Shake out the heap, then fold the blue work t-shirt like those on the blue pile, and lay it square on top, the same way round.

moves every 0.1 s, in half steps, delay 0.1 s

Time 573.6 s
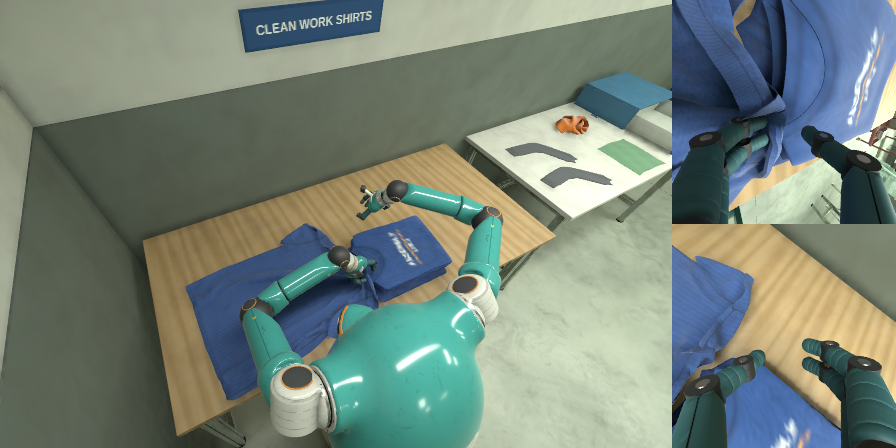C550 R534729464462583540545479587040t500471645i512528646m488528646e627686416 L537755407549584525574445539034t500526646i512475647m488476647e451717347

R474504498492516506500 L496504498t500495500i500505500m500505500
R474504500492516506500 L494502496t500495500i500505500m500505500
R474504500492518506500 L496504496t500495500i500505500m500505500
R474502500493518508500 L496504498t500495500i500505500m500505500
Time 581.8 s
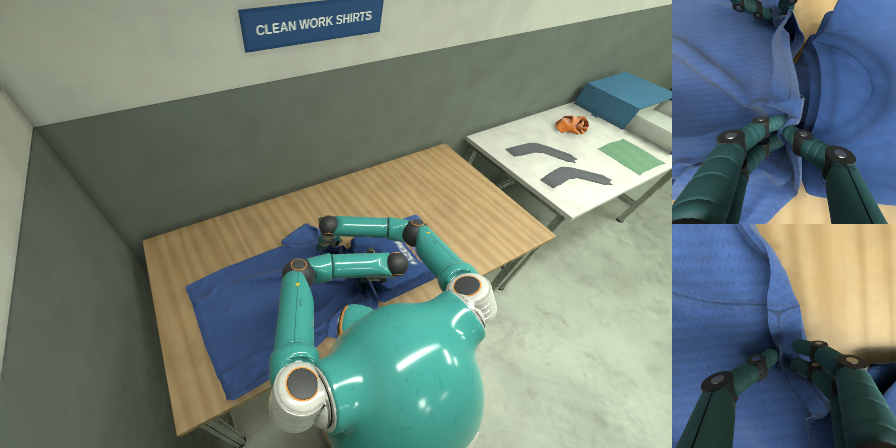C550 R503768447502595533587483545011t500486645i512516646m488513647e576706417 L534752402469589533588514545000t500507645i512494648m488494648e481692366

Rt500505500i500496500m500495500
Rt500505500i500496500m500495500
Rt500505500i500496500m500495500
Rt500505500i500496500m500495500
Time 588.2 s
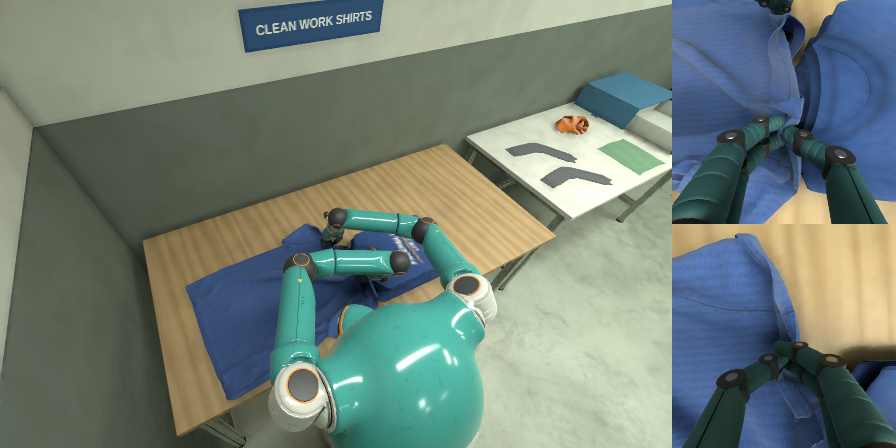C550 R504759447486596526589501546000t500497645i512497643m488506648e586704419 L535749402466588532588517545000t500507645i512494648m488494648e483686367

R510468505489500523500 L502490498498498504500e510480501
R510476505489500523500 L502494496e510478503
R512484505489500523500 L502496498496500502500e510480503
R512486507489500523500 L502496500496500504500
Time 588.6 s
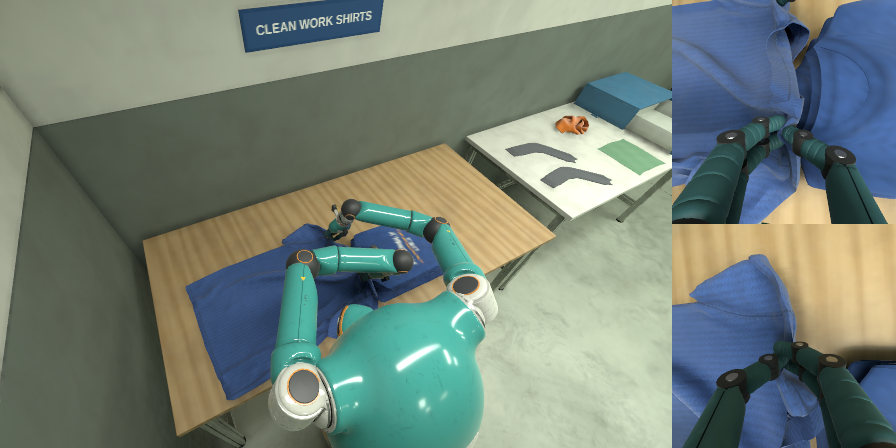C550 R506754448470594519587519545000t500498645i512497643m488506648e596705419 L535747401464588531587519545000t500507645i512494648m488494648e485682368

R512490507489500523500 L504498500498500504500
R514498507489500523500 L508502499498500504500
R515498509490500525500 L510500501496500506500
R515498509490500525500 L514502501496500506500
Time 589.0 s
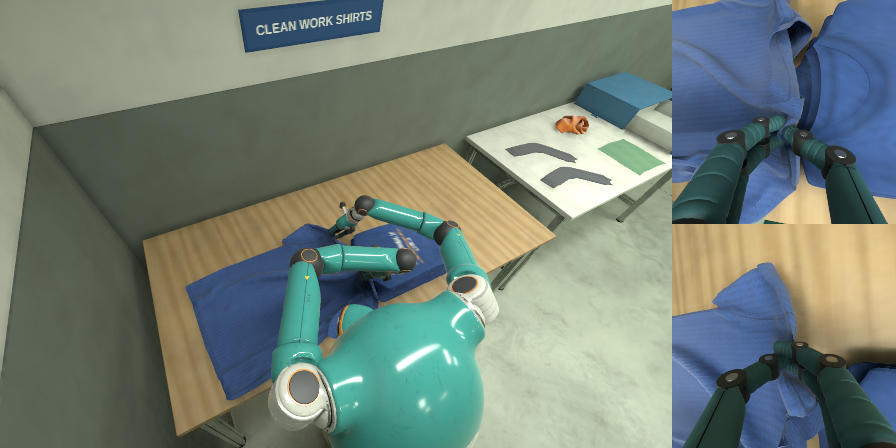C550 R509752450454588512582538542000t500498644i512497643m488506648e606708417 L536747401461587529586524545000t500507645i512494648m488494648e489682368

R517498511489500523500 L518504501498500506500e532488500
R519498511489500523500 L518506503498500506500e536484500
R521498513491502523500 L520506505498500504500e536488498
R519502511491502521500 L520506505498500504500
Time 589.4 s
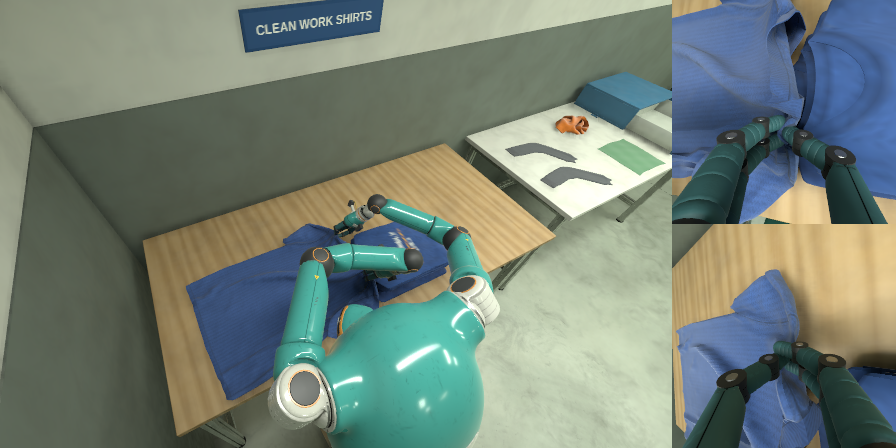C550 R513752452439579506575554538000t500498644i512497643m488506648e614711414 L540748402457586527585528545000t500507645i512494648m488494648e496679367

R515500511491500519500 L518506505498500504500
R512502507493500512500 L514506503
R508500505497500508500 L510504503498500502500
R504500504
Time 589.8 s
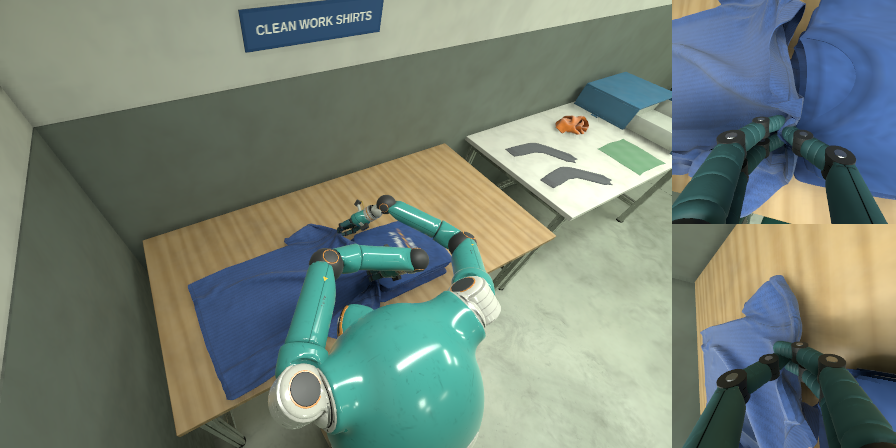C550 R515752453431573502569564535000t500498644i512497643m488506648e618714411 L544749403455586526584530544000t500507645i512494648m488494648e501680367

R502500502500500502500
R500500500
hold
hold
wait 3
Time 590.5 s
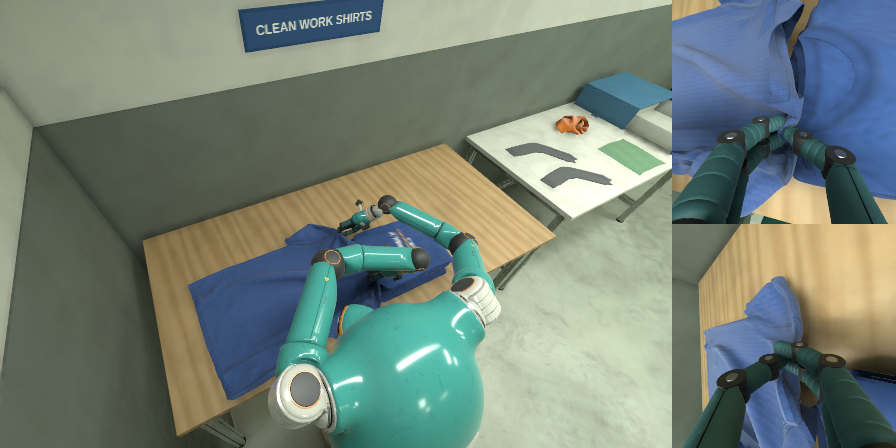C550 R515752454431572503568564535000t500498644i512497643m488506648e618714411 L544749403455586526584531544000t500507645i512494648m488494648e502680366

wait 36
Rm500473485
hold
hold
hold
hold
hold
hold
hold
hold
hold
hold
hold
hold
hold
hold
hold
hold
hold
hold
hold
hold
hold
hold
hold
hold
hold
hold
hold
hold
hold
hold
hold
hold
R500504500500500498500 L502502500
R502508502502500496500 L502504502
R504510504504500494500 L504508502
R506514506503500492500 L506508502
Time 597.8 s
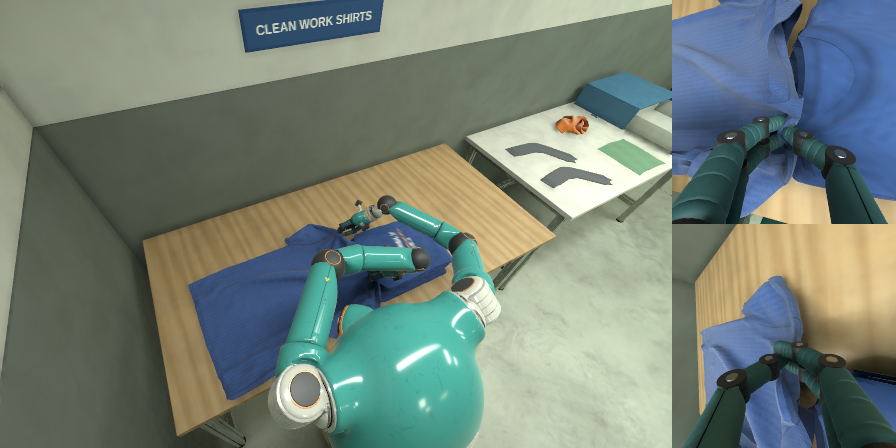C550 R516753454433574503570562536000t500498644i512497643m488506648e618714411 L544750403455586526584531544000t500507645i512494648m488494648e502681366

R506518508505500492500 L506510502500502500500
R506520506505500490500 L506512502
R508522505507500488500 L508512501
R506520508507500490500 L508512501
